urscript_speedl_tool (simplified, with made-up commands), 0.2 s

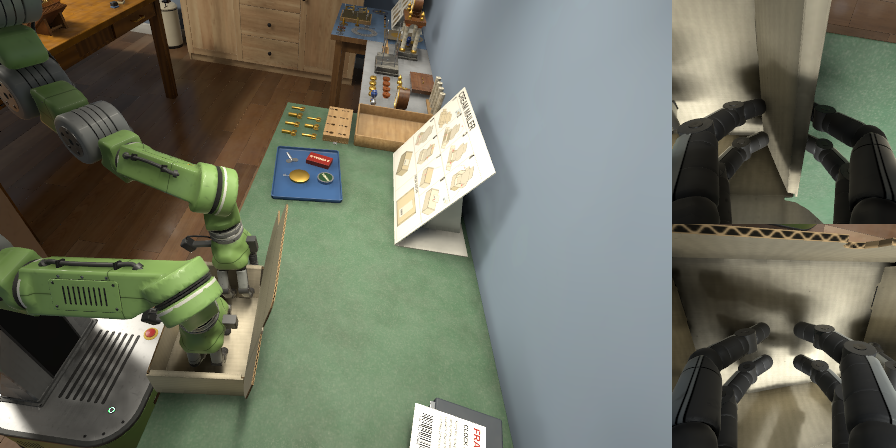R -150 652 325, -1 97 23, -3 -23 97, 21, tips 18 -20 148, 18 17 147, -18 17 147, -18 -20 148. L -121 644 455, 13 99 0, -1 0 100, 29, tips 19 21 145, 18 -24 145, -18 -22 145, -18 21 145. Base. Camera 1495, 8 70 71, 99 -12 0

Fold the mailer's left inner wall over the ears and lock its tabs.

right: speedl(in_tool([-0.002, 0.008, -0.048, 0.00, 0.00, 0.00]), a=5)
right: rq_move(199)
right: set_thumb([0.005, 0.006, -0.004])
right: set_index([0.000, 0.000, 0.000])
right: set_middle([0.000, 0.000, 0.000])
right: set_ring([0.000, 0.000, 0.000])
left: speedl(in_tool([0.006, 0.002, 0.021, -0.05, -0.02, 0.01]), a=5)
left: rq_move(215)
left: set_thumb([0.000, -0.020, -0.001])
left: set_index([0.000, 0.034, -0.005])
left: set_middle([0.000, 0.034, -0.005])
left: set_ring([0.000, -0.029, -0.004])
set_base([0.000, 0.000, 0.00])
